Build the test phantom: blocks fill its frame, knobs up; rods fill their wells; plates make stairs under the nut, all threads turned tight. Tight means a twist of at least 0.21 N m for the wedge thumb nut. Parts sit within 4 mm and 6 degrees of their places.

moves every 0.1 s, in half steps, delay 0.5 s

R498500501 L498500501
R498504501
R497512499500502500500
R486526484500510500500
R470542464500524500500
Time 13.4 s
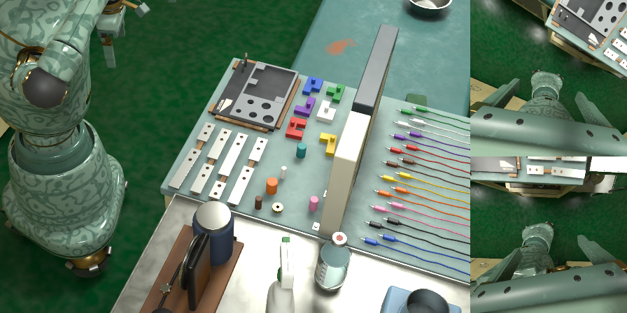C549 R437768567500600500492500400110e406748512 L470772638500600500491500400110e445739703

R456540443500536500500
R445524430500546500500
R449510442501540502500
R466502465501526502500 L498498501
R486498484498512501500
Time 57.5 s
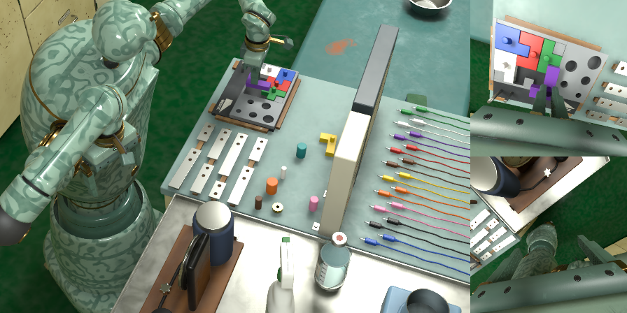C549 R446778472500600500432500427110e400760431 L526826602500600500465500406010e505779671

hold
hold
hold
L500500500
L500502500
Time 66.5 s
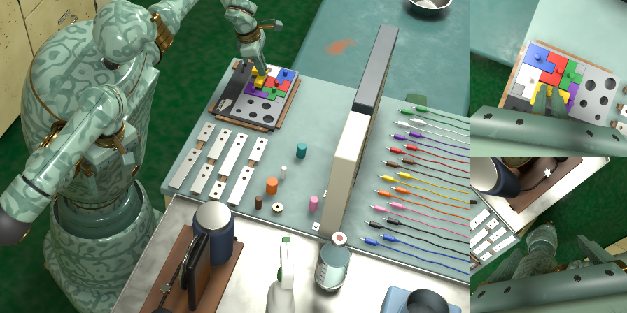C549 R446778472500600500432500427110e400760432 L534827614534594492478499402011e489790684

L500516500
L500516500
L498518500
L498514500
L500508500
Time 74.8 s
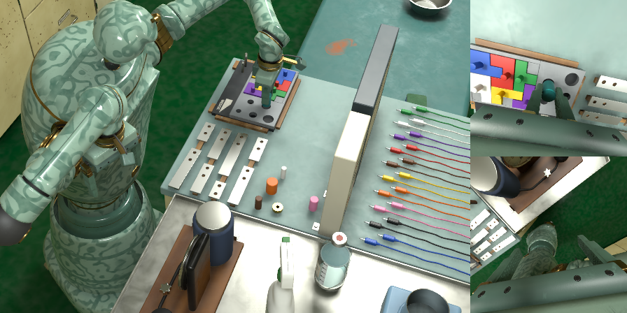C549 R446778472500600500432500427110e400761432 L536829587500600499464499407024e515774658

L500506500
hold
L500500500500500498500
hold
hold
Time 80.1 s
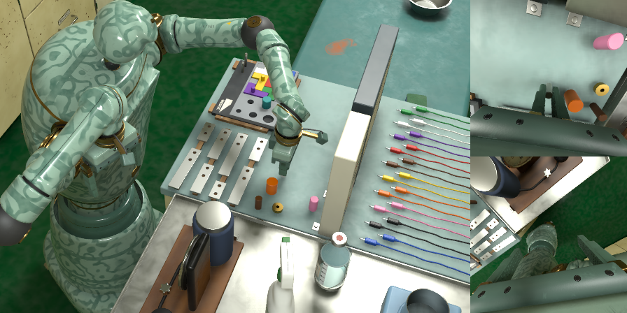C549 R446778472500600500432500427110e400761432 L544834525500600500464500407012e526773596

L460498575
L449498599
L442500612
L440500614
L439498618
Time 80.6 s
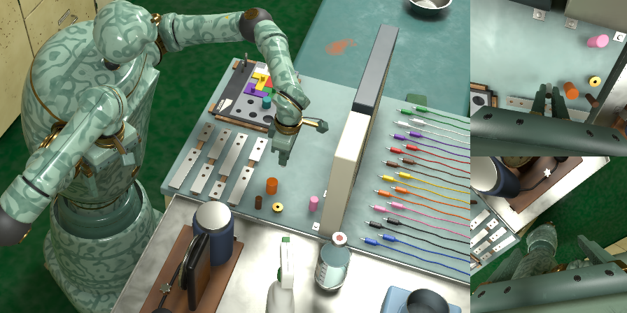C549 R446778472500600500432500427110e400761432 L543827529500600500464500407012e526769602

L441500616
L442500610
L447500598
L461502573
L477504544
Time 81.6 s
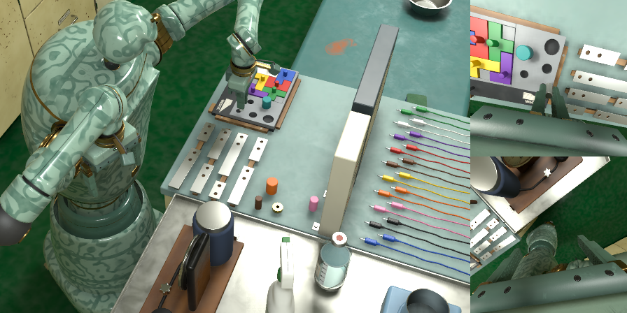C549 R446777472500600500432500427110e400761432 L516827581500600499464500407012e516771655

hold
hold
hold
hold
L498500500
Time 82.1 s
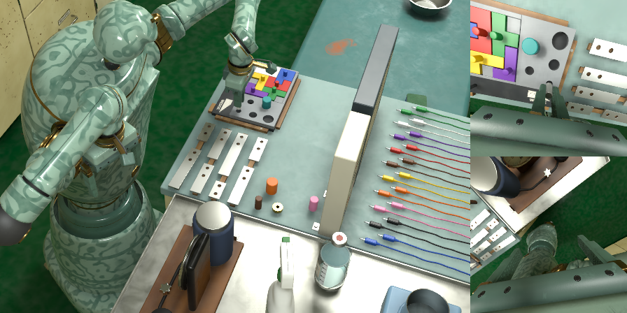C549 R446778472500600500432500427110e400761432 L515829582500600500464500407012e516772655

L498502500498500500500
L498506498
L498508500
L498512500
L500514500
L500512500
L500510500
L500508500
L498506502
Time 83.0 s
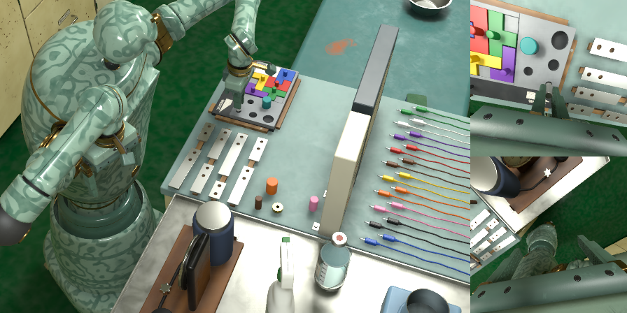C549 R446778472500600500432500427110e400761432 L515831582500600499464499407012e517773655

L498504502
hold
hold
L500498500500500500510
L500498500500500500509
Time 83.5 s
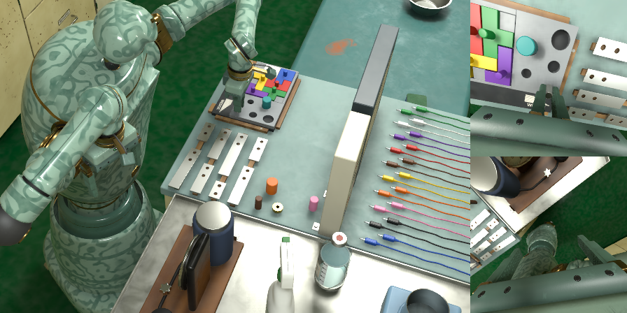C549 R446778472500600500432500427110e400761432 L515833582500600499464499407012e517775655

hold
hold
hold
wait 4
L498492500
L498482500
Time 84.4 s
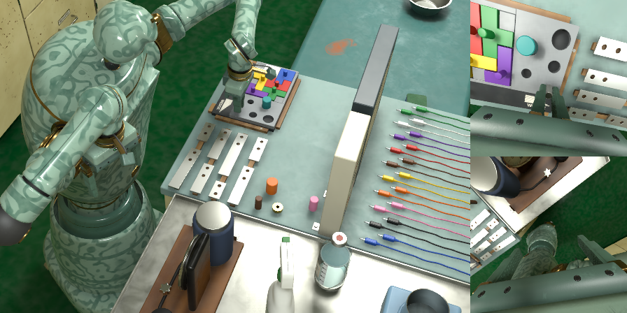C549 R446778472500600500432500427110e400761432 L515834582500600499464499407021e517775655

L500472500
L500468500
L500476494
L505490482500500500525
L515498453
L523500426
L529498400
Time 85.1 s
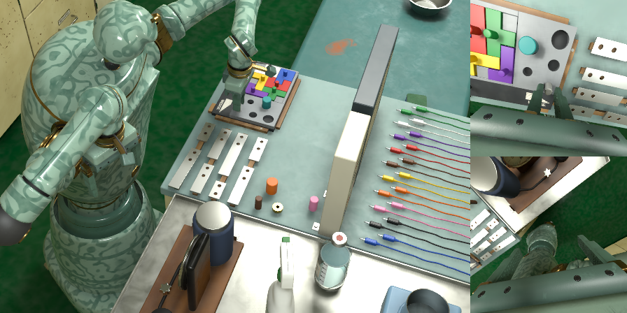C549 R446778472500600500432500427110e400761432 L515829582500600499464499407021e516773655

L532498388
L535500380
L537500378
L537500380
L537498380
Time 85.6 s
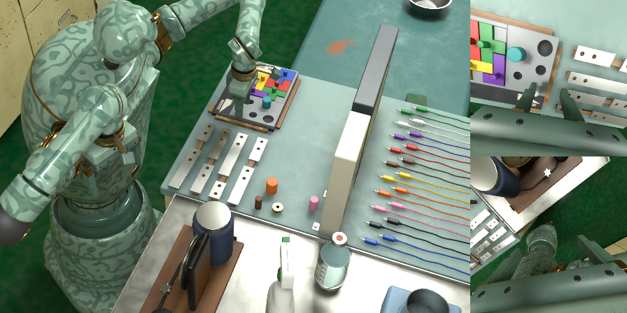C549 R446778472500600500432500427110e400761432 L519827570499600500464500407046e523770640

L535498382
L532500390
L526502416
L518504441
L510506469
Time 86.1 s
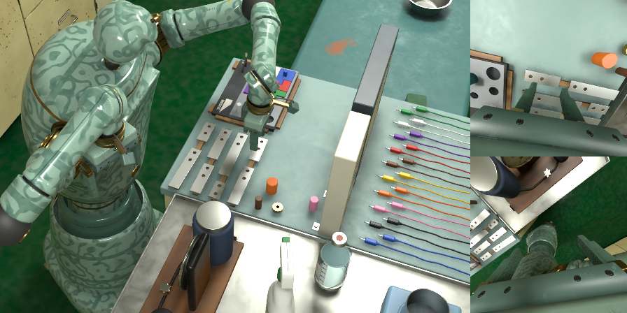C549 R446778472500600500432500427110e400761432 L529827537499600500464500407046e527769607

L503508490
L500506498
L500502500
hold
hold
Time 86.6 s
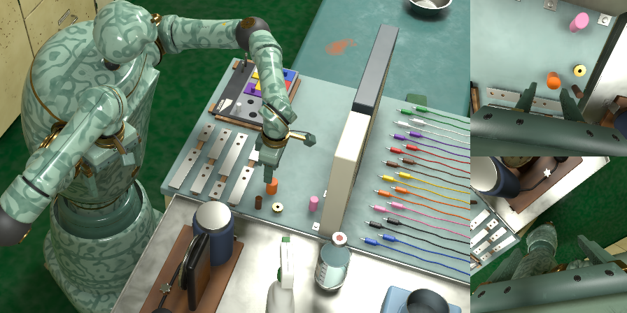C549 R446778472500600500432500427110e400761432 L535828514499600500464500407046e522771586

hold
L500510500
L500520500
L500528500
L502528500
L500522500
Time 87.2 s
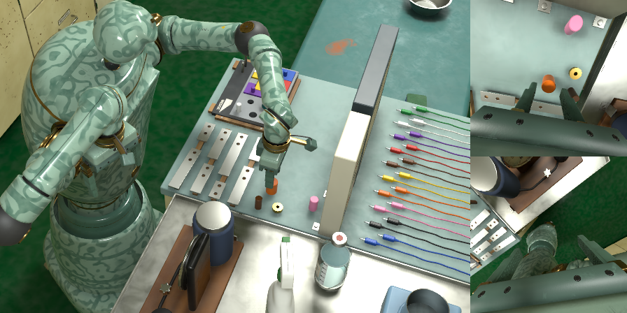C549 R446778472500600500432500427110e400761432 L536829514500600499464499407046e522771586

L498516502
hold
L500500502500500500460
L500498500500498500460
L500500500500500500460
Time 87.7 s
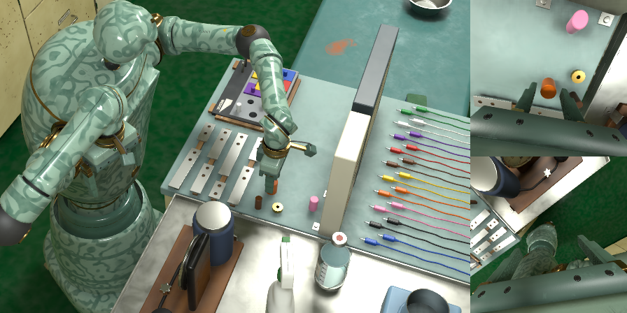C549 R446778472500600500432500427110e400761432 L536836514500600499464499407046e523775586

L498500500500500500490
L498498500500500500490
L498490500500500500490
L500478502
L500456502
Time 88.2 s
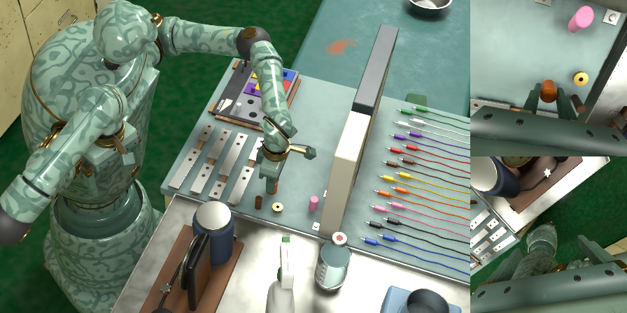C549 R446778472500600500432500427110e400761432 L536837514500600499465499406028e523776586

L500442502
L497450510
L496470524
L500486554
L502494586
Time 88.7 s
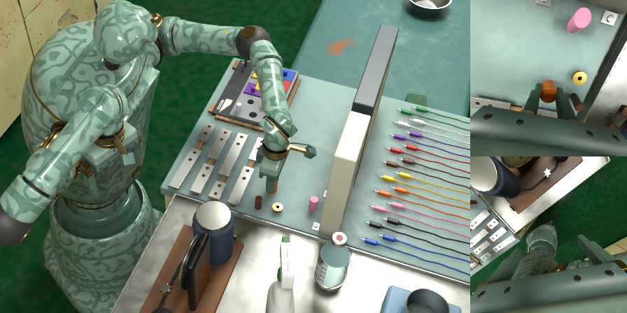C549 R446778472500600500432500427110e400761432 L536834514500600499464499407028e523773586

L500496610
L499498622
L499500628
L499500628
L499500628
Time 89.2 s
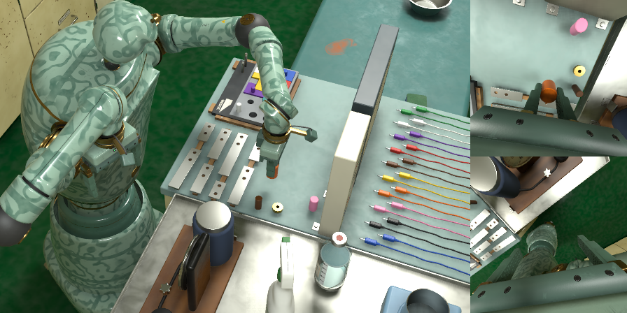C549 R446778472500600500432500427110e400761432 L536825522500600499464499407028e525768598

L499500622
L499506598
L499514566
L499518536
L499516514
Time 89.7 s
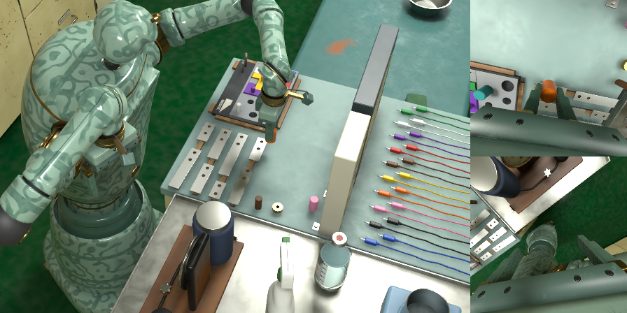C549 R446778472500600500432500427110e400761432 L536825555500600498464499407028e525767631

L500510504
hold
hold
hold
hold
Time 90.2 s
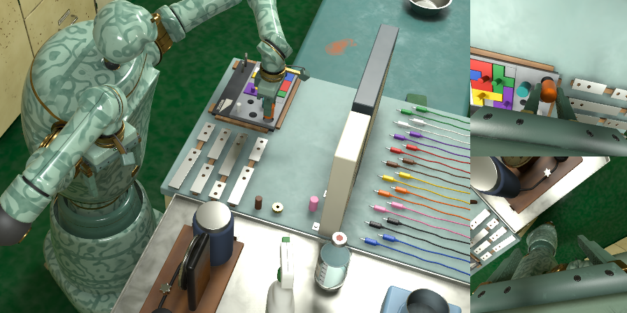C549 R446778472500600500432500427110e400761432 L536828574500600499464499407028e521770646

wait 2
L498500500
L498504498
L498506498
L498508500
L498510500
L500512500500502500500
L500514500
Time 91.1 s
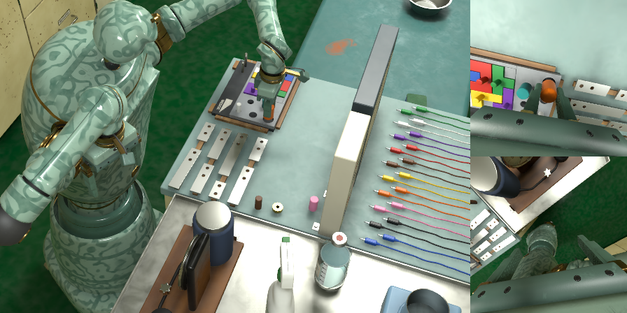C549 R446778472500600500432500427110e400761432 L536829574500600499464499407028e521771646

L500512500
L498508502
L498506502
hold
hold
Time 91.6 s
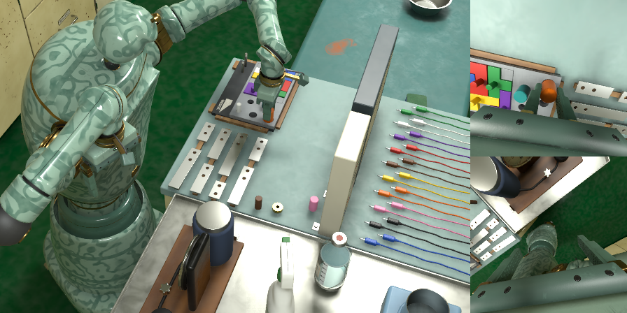C549 R446778472500600500432500427110e400761432 L536832574500600500464500407028e522772645

hold
L500498500500500500510
L500498500500500500509
hold
hold
L498494500
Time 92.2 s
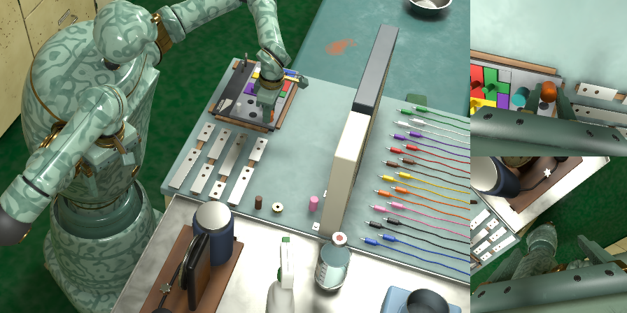C549 R446778472500600500432500427110e400761432 L536834574500600500464499407028e522773646

L498486500
L498472500
L498458502
L502460494500500498500
L507476480500500496500
L517488453498500494500
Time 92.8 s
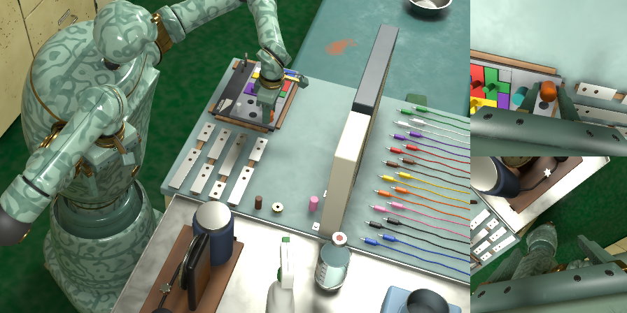C549 R446778472500600500432500427110e400761432 L536832574500600499464499407037e522772645

L528496422495500490500
L535498398493500483500
L538500388493500481500
L541500383493500481500
L541500381491500481500
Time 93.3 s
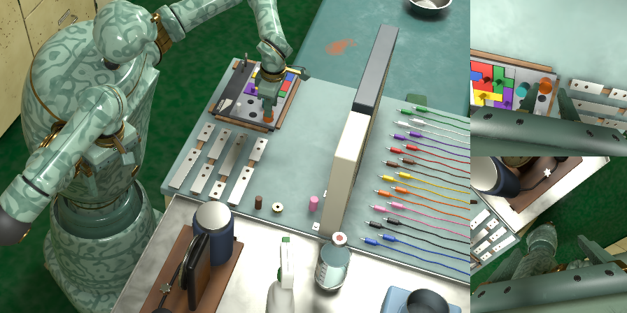C549 R446778472500600500432500427110e400761432 L538825569503600499464500407037e522768641

L543498379491500481500
L543498379491500481500
L541498381491500479500
L543500381491500479500
L538504392491500481500
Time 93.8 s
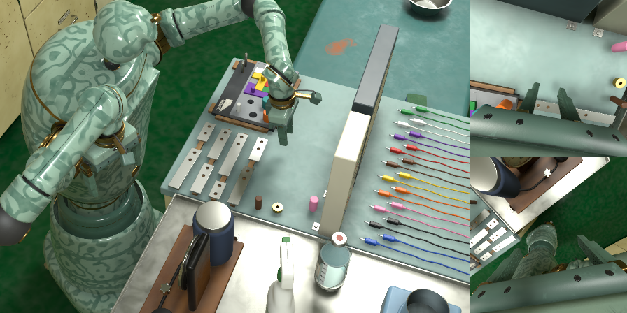C549 R446778472500600500432500427110e400761432 L549825539517598494464500407037e527767614

L531510410493500485500
L522512439495500490500
L512514471496500494500
L505512490
hold
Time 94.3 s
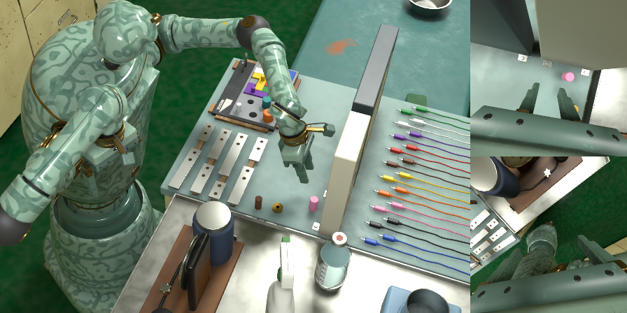C549 R446778472500600500432500427110e400761432 L560825507533594488464500407037e522772584

hold
hold
hold
hold
hold
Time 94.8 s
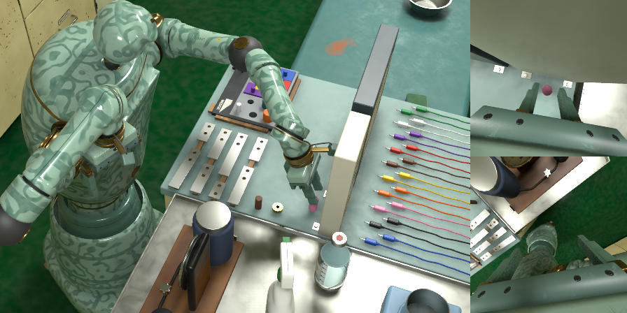C549 R446778472500600500432500427110e400761432 L563829499537592486464500407037e518776575

L502508502
L502520502498500498500
L502528502
L500528502
L498522500
L500514500
hold
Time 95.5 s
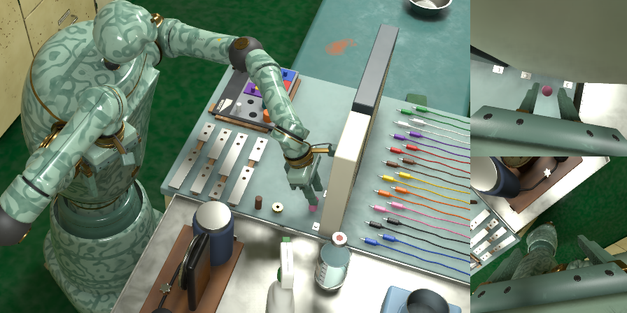C549 R446778472500600500432500427110e400761432 L563831499538591485464499407037e519777576

L500502502500500500463
hold
L498498500
L498498500
hold
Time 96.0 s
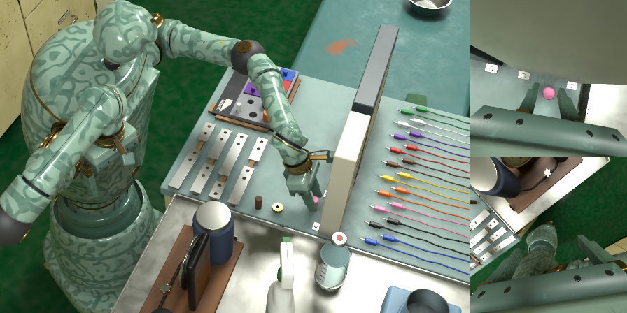C549 R446778472500600500432500427110e400761432 L563836499538591485464499407037e520780577

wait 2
L500490502
L500476502
L498454500
L496438502
L493446508500498500500
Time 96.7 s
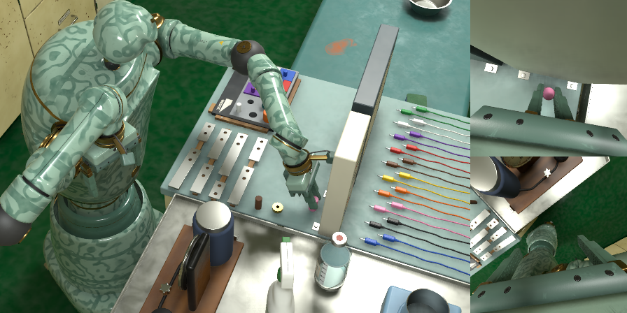C549 R446778472500600500432500427110e400761432 L563836499538591485464499407020e520780577

L491462519500494500500
L478480549500486500500e518478549
L466492578500478500500
L455498599500472500500
L448500612502470502500
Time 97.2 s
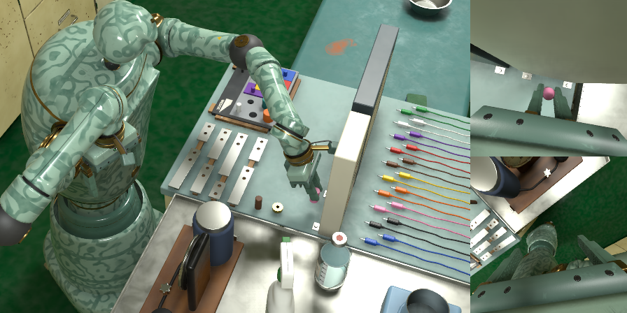C549 R446778472500600500432500427110e400761432 L563825500538591485465499407020e519773577

L445500618502468502500
L445500618502466502500
L443502620502464502500
L445500618502466502500
L445500616500466500500
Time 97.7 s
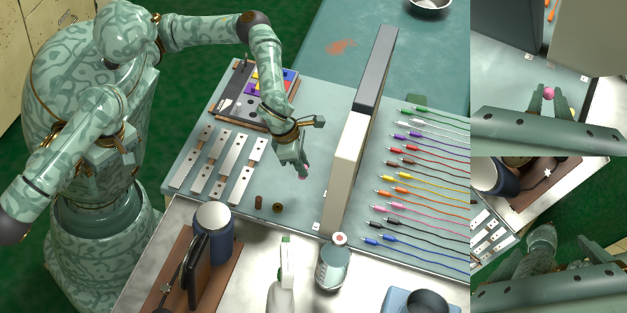C549 R446778472500600500432500427110e400761432 L553822521541591492484499401020e524766597

L445500618500466500500e490498581
L445500616502466502500
L450504609502468502500
L460514585502474502500
L472524558502482502500
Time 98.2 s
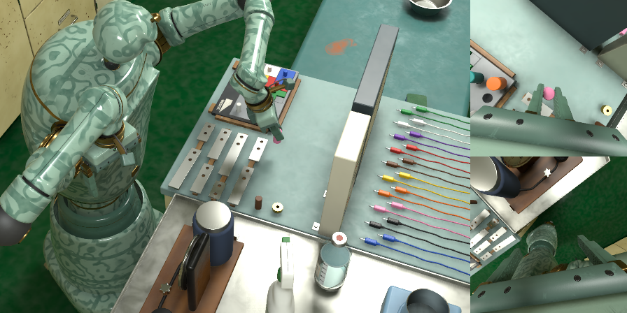C549 R446778472500600500432500427110e400761432 L539822552541591505515498401020e523760621

L484524533
L495518512502496500500
L498508502
hold
hold
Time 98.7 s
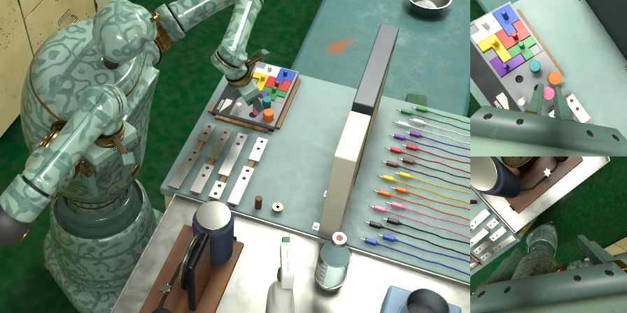C549 R446778472500600500432500427110e400761431 L527825577538591515539499408020e520762639

L500500502
hold
hold
hold
hold
L500502502
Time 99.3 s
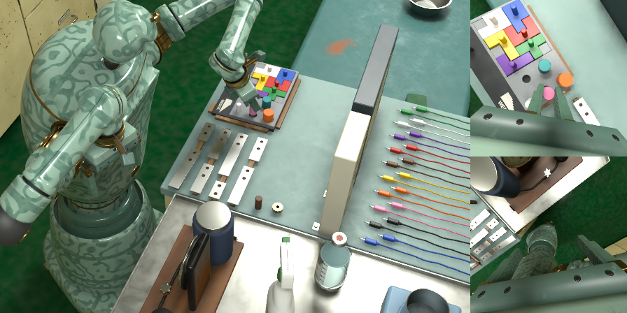C549 R446778472500600500432500427110e400760432 L527827579537591516540500409020e521763640

L500506502498502500500
L500510500
L500512500
L498514500
L498512500
L500512500
L500510500
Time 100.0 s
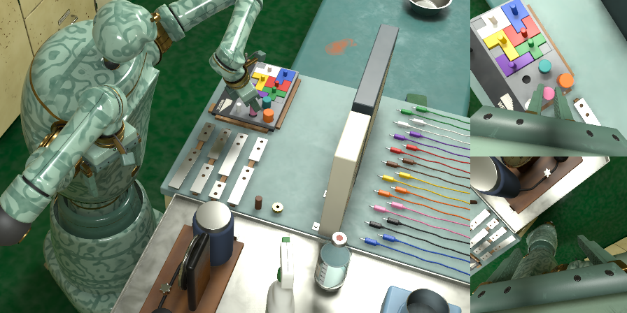C549 R446778472500600500432500427110e400760432 L527829579537591515540499408020e521764640

L500506500
hold
hold
L500500500500500500510
L500500500500500500509
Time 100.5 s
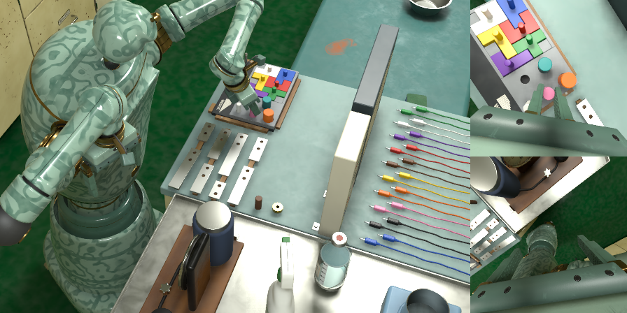C549 R446778472500600500432500427110e400760432 L527832579537591515540499408020e522766640

hold
L498500502
L498494502
L498486500
L498476500
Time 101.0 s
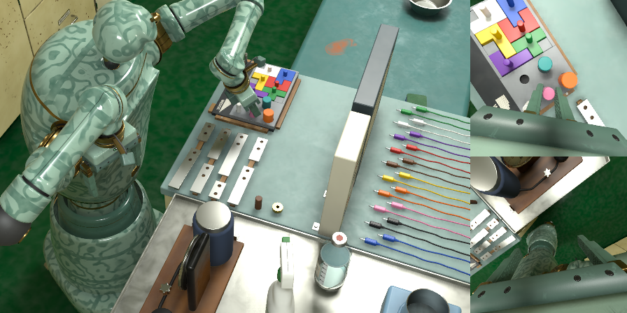C549 R446778472500600500432500427110e400760432 L527833579537591515540499408030e522766640

L498464500
L499466486500500502500
L500482466498498506500
L501494438495500510505
L501500408495500514500
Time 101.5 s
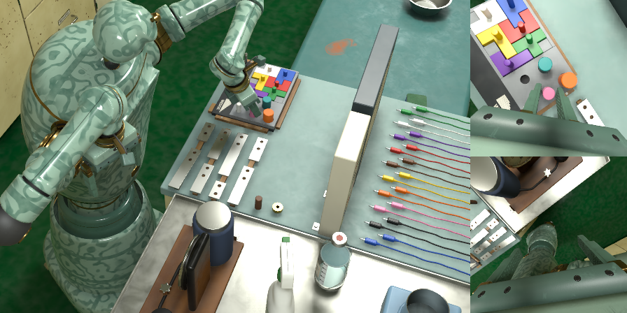C549 R446778472500600500432500427110e400760432 L527831579537591515540499408029e521765640

L498500386493500516500
L499500378491500515500
L499498374491500517500
L499498374491500517500
L499500376491500517500
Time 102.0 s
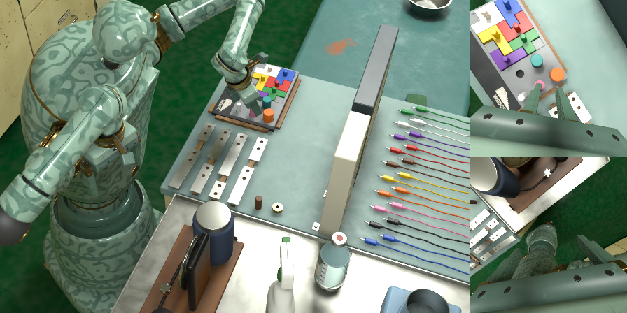C549 R446778472500600500432500427110e400760432 L527826569532594514540500408034e523763629

L499500376491500517500
L501500376489502515500
L501498380489502515500
L499502398491500513500
L500510424493500510500
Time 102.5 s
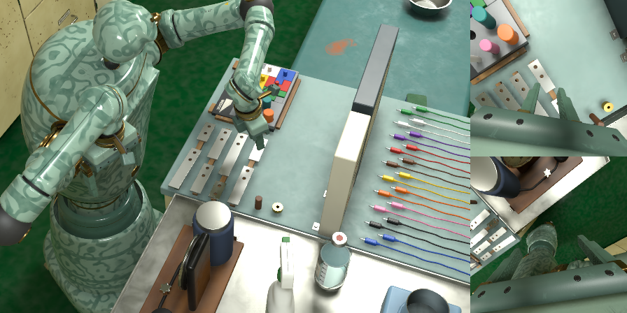C549 R446778472500600500432500427110e400760432 L527826535516598508541500409034e525767600

L501516454496500506500
L501516480
L502512496
L500506500
hold
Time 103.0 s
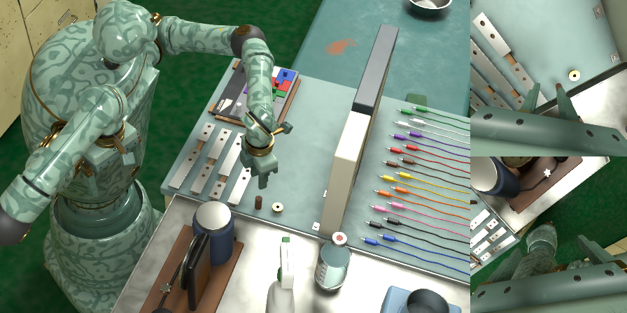C549 R446778472500600500432500427110e400760432 L526826504501600501541500409034e517773575

L500498500
hold
hold
hold
L500510502
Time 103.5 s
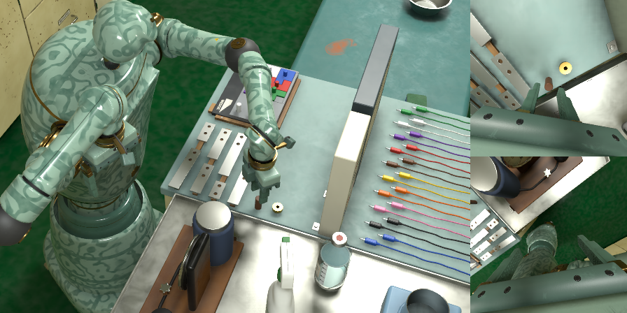C549 R446778472500600500432500427110e400760432 L526830500500600499541500409034e516775572

L500520502
L500526502e508524503
L500526500
L500522500
L500516500
hold
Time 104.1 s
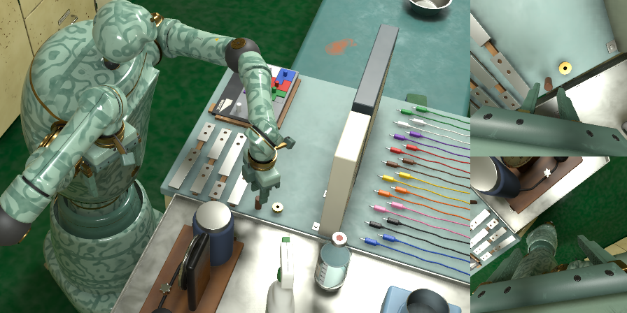C549 R446778472500600500432500427110e400760432 L527831500500600499541499409034e516776573

L500500502500500500466
hold
hold
L498500500
L498498500
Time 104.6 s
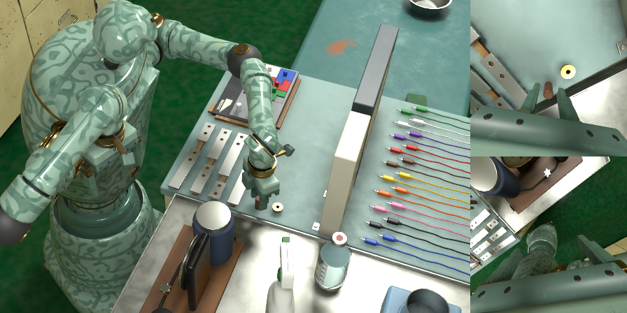C549 R446778472500600500432500427110e400760432 L527837500500600499541499409034e517780573

L498490500
L500478500
L500456502
L498438504
L497438516
L498452532
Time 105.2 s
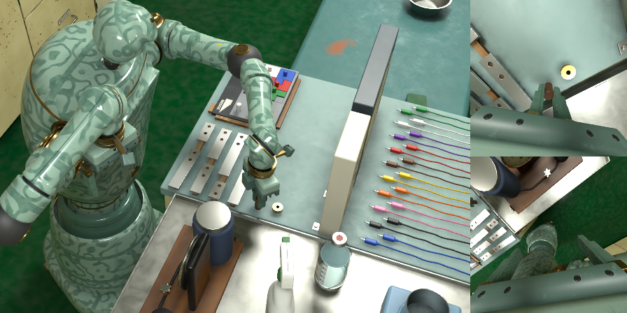C549 R446778472500600500432500427110e400761432 L527837500500600499541500409016e517780573

L499474564
L497490594
L496498614
L495500624
L495500628
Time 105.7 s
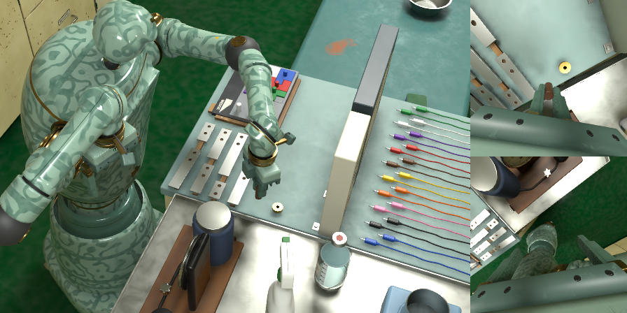C549 R446778472500600500432500427110e400761432 L527824502500600499541499409016e517771576

L495500630e515508625
L493500630
L495502628
L495500628
L495500628
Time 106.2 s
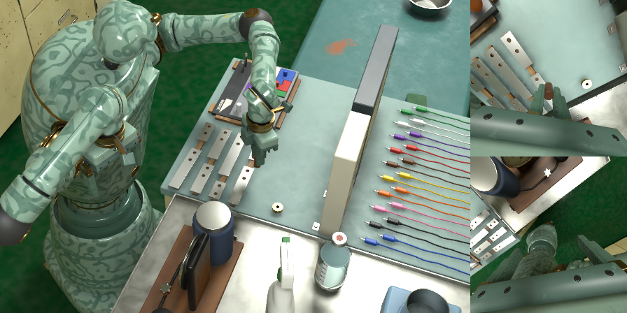C549 R446778472500600500432500427110e400761432 L526822529500600498541498409016e527769607

L495500626
L495500620
L495502602
L496508580
L499520546
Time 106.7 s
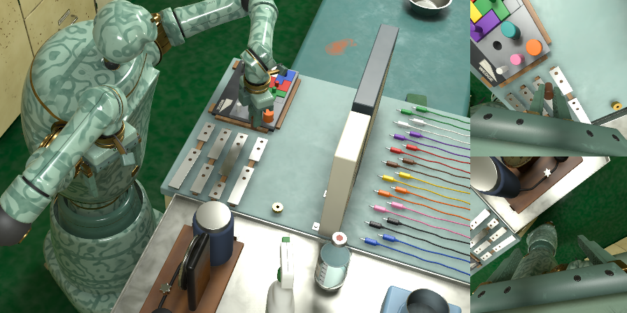C549 R446778472500600500432500427110e400761432 L525822564500600498541499409016e523772641

L499532520
L500530506
L500520500
L500508500
hold
